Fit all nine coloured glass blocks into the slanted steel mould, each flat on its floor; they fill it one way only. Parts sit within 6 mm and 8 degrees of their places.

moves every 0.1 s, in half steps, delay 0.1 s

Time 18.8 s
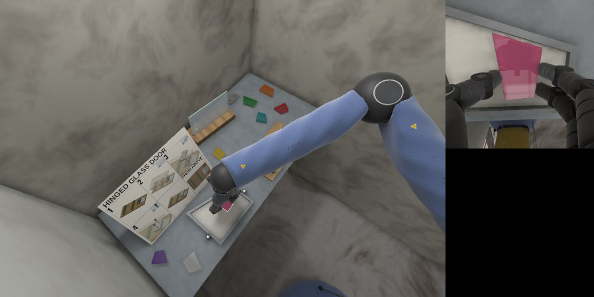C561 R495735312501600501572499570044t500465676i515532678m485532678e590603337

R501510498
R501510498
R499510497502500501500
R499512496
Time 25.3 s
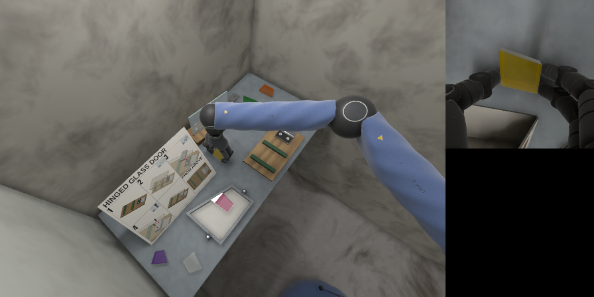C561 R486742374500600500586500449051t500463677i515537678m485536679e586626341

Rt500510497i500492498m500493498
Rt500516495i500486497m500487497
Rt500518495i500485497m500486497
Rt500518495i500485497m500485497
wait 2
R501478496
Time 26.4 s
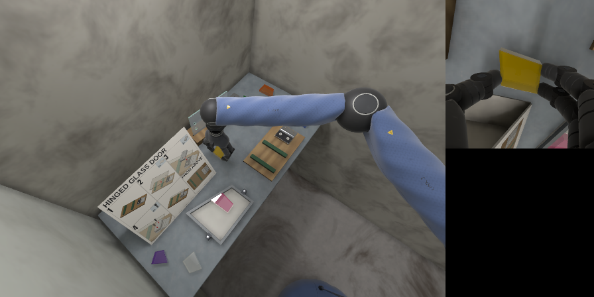C561 R488730371500600501588500452048t500465676i515536678m485535678e589619341

R553428423500454500500
R543446405500446500500
R521458393499442497500
R495470384499438497500e489458482
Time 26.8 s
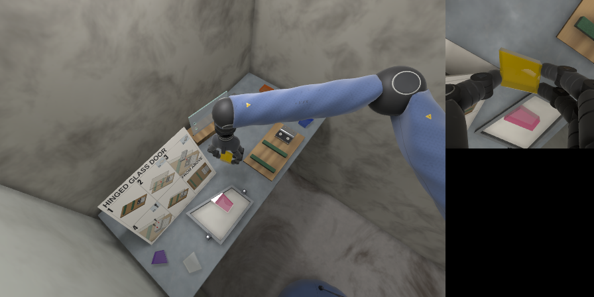C561 R497716354499600501599501484048t500465676i515536678m485535678e603606344

R474480384499438497500e465464473
R458494388499440497500e446476467
R447508389501440498500e433488462
R440524397500440500500e425496460
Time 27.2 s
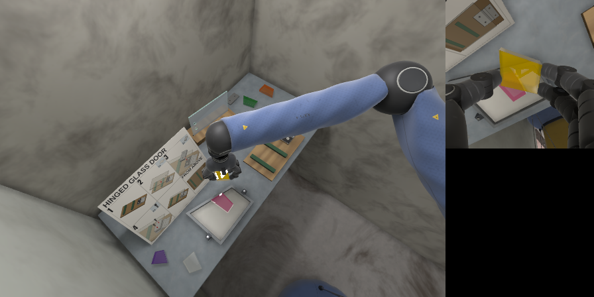C561 R491712331500600501596500529048t500465676i515536678m485535678e598598339

R434534402500440500500
R430544409500446500500
R428552414500456500500
R438556428499472502500
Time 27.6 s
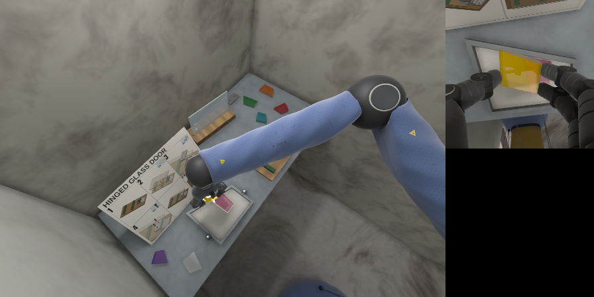C561 R477721311501600501576499565048t500465676i515536678m485535678e581598330

R453556444499486502500
R473546468499494502500
R487538481
R496520494
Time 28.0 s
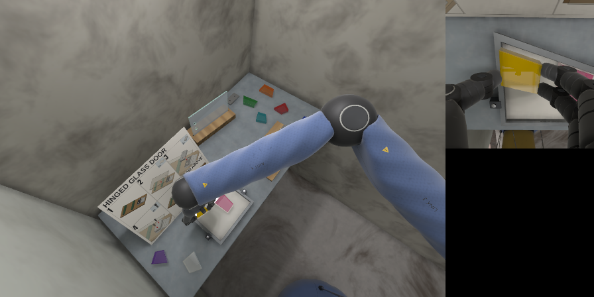C561 R468732301501600501568499573048t500465676i515536678m485535678e568605323

hold
hold
hold
R501502498
R499506497
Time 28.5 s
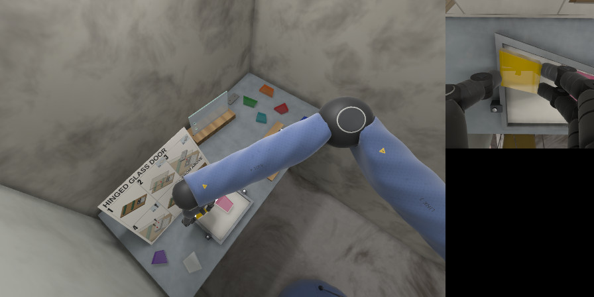C561 R468733301500600501568500573048t500465676i515536678m485535678e567607323

R499510497
R499512497
R501510498
R501510498
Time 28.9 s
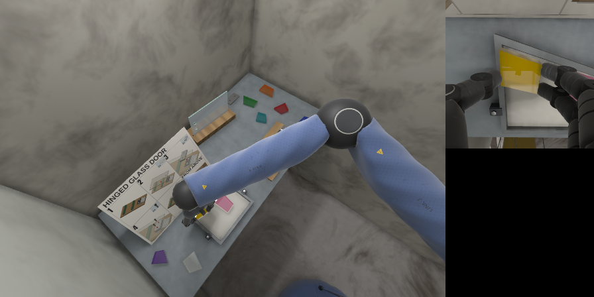C561 R468736301500600500568500573048t500465676i515536678m485535678e567608323

R499510497
R499512497504500506500
R501512496508500509500
R506510496509502511500
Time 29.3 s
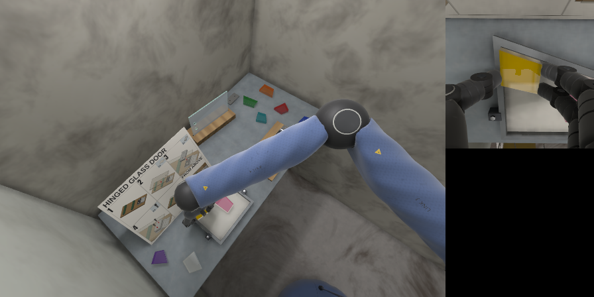C561 R467738301498600502568500573048t500465676i515536678m485535678e567610324

R504508495509502511500
hold
R501502496
hold
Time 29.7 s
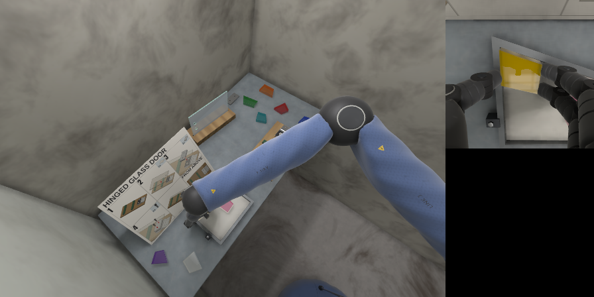C561 R468740301492599507569501573048t500465676i515536678m485535678e570610326

hold
R501498496502498501500
R501500496t500513497i500489498m500489498
R501500496500498500500t500505499i500496499m500496499
Rt500499500i500501500m500501500
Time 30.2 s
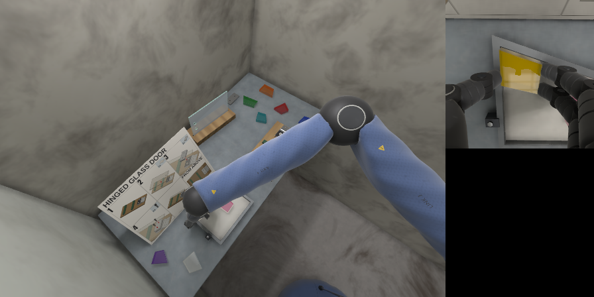C561 R468740301491599507568500573048t500465676i515536678m485535678e570609326

Rt500498500i500502500m500502500
Rt500497500i500503500m500503500
Rt500497500i500504500m500504500
Rt500496500i500503500m500503500
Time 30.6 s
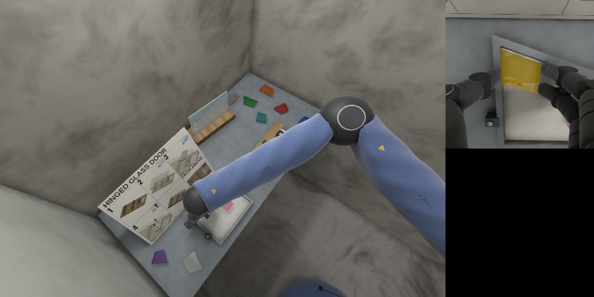C561 R468740300492599507568501574053t500462677i515538678m485538678e570610326

Ri500501500
hold
hold
R501476498
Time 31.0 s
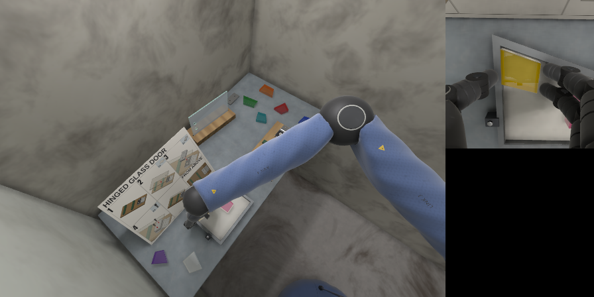C561 R468740300492599507568501574059t500458677i515540678m485540678e570610326

R504448501e512462496
R521428526503504505500
R543426553506510508500t500497500i500502500m500502500
R564442579509524518500
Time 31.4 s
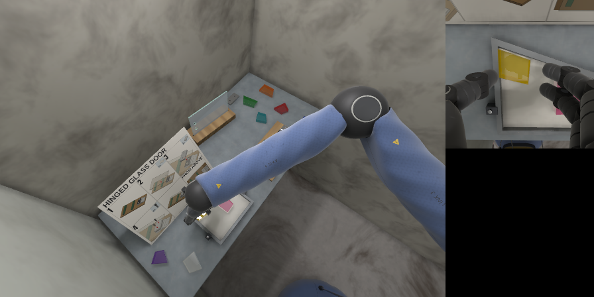C561 R471728305489599509569501572060t500458677i515540678m485540678e574603327

R572466588511540529500t500498500i500502500m500502500
R572482588511554535500e626504566
R567488582510564539500e614510556
R559492569505568542500e597520545
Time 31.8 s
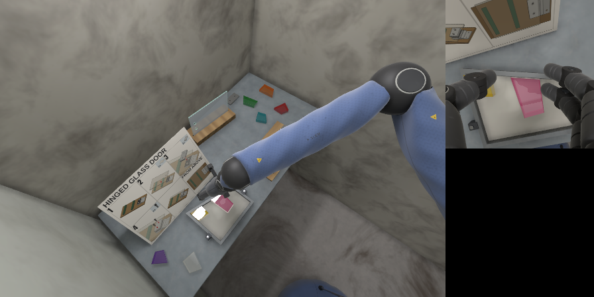C561 R486720326470592524589518542064t500456677i515542678m485542678e604600343

R556496565500572542500e586528540
R551498562495572545500e577534535
R548498558493572546500e570534530
R548498557487570546500e568532525
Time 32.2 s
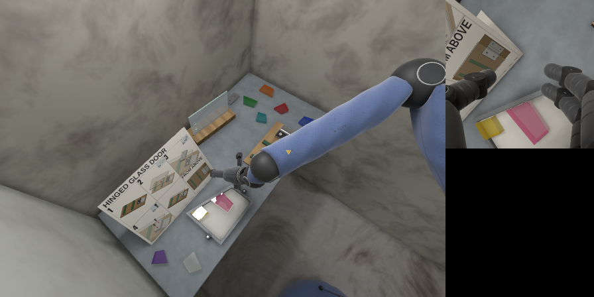C561 R496719339459583538589545498064t500456677i515542678m485542678e618605349

R548500557483570545500e564538524
R549500561478570545500e564542522
R547500560476568545500e568536519
R547498562473566544500e569530515
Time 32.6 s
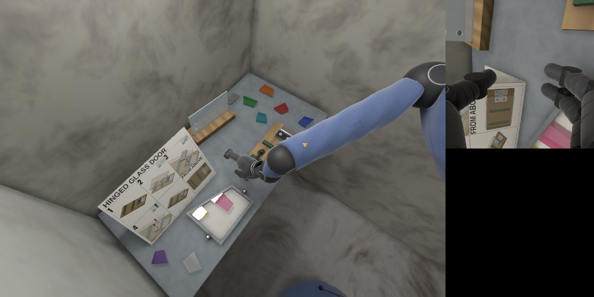C561 R506719352456575549556566450064t500456677i515542678m485542678e633612355

R547498562469566540500
R548498563466566539500
R548500563465564541500
R550500563465566541500e570530507
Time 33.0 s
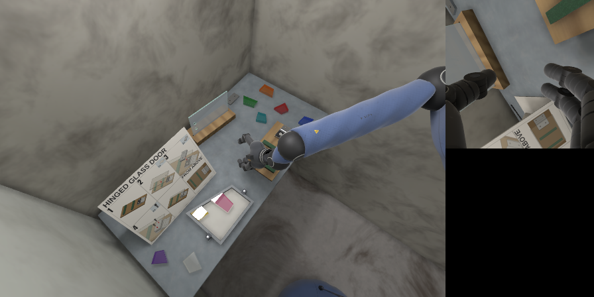C561 R516718366458574552504559419064t500456677i515542678m485542678e647619358

R550500563467566542500e566526503
R547498562467566542500e561526502
R549502561467566542500e557526500
R548500563466566539500
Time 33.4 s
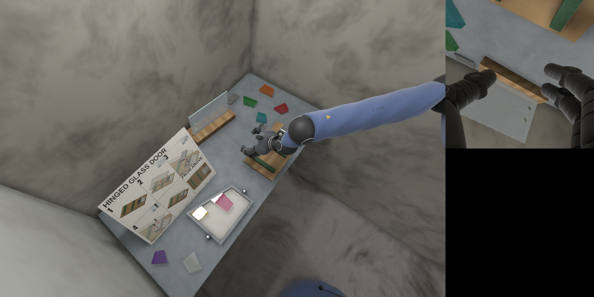C561 R526718380461575553449530419064t500456677i515542678m485542678e661625359

R548500565464566537500
R547500562461568533500
R547500562460570531500e524508498
R545500562459570526500
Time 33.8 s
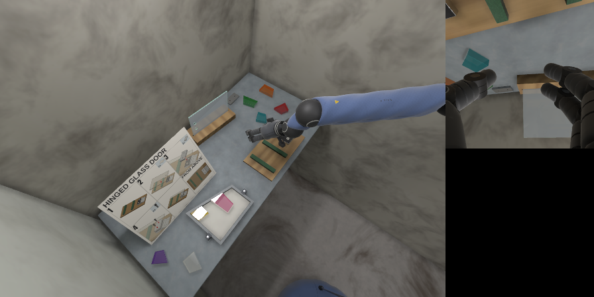C561 R536719394466580549412492453064t500456677i515542678m485542678e671630359

R545500562459570522500
R545502560460572518500
R543502559461572514500e482500502
R544504563462574512500e473500504
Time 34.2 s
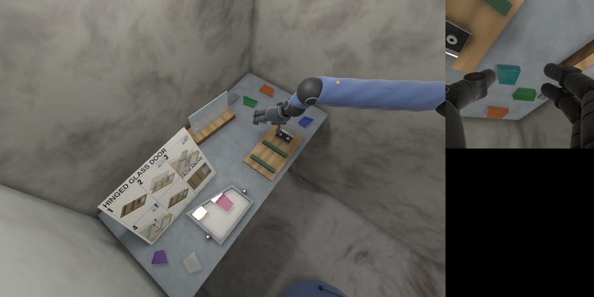C561 R546720408476589539405471509064t500456677i515542678m485542678e673631359

R546506569461574508500e463500504
R553510573461572502500e446482503
R556512578461568495500e420456500
R557514582467558493500e406450498
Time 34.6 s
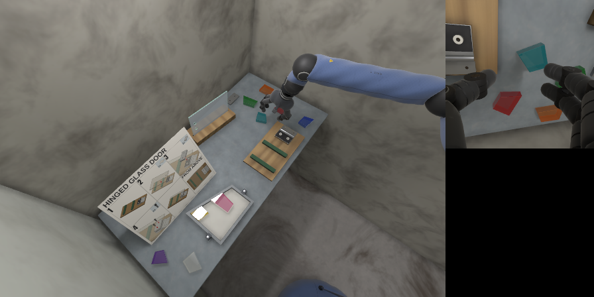C561 R557722423489597520426478564064t500456677i515542678m485542678e665630359

R557520582473548491500e396458494
R558530579480534491500e394480494
R553538573485520493500e403510494
R541542554493508496500
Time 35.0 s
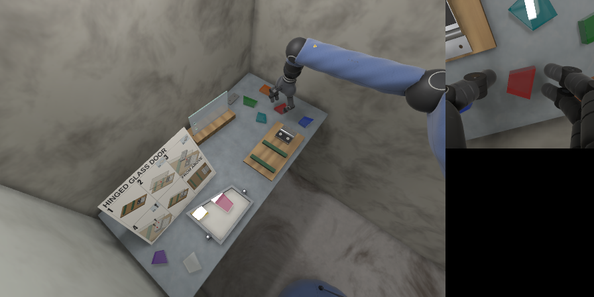C561 R569727440498600502450497587064t500456677i515542678m485542678e645622358

R524542529
R511530510
R504514501503500499500
hold
